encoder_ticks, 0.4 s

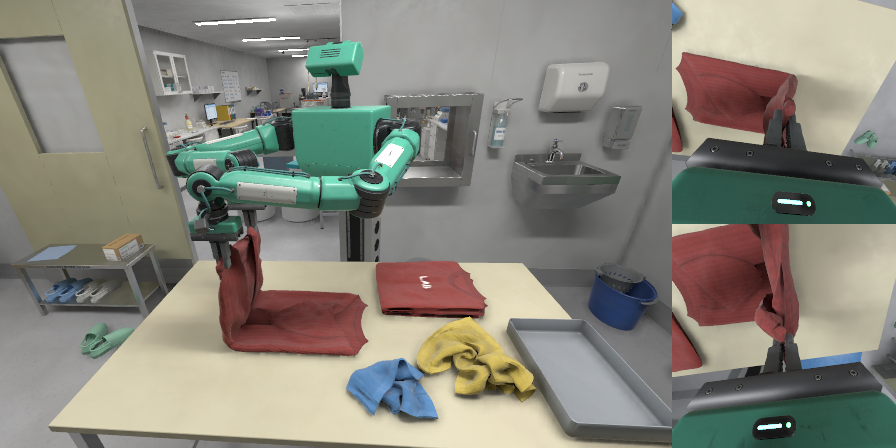R joints 80 35 -81 115 -96 97 57, 498 -103 275, 1 0 -100, 39 -92 0, 5. L joints 80 5 -72 65 73 -100 -101, 688 -31 279, 1 -1 -100, 39 -92 1, 7. Torso joints 735. Base. Camera 1140 530 679, -80 -42 -42, -45 89 -4
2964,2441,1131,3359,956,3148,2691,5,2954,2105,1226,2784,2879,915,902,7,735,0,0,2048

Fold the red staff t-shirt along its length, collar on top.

2963,2463,1134,3358,955,3146,2669,3,2960,2073,1224,2740,2875,921,885,8,735,-7,12,2052
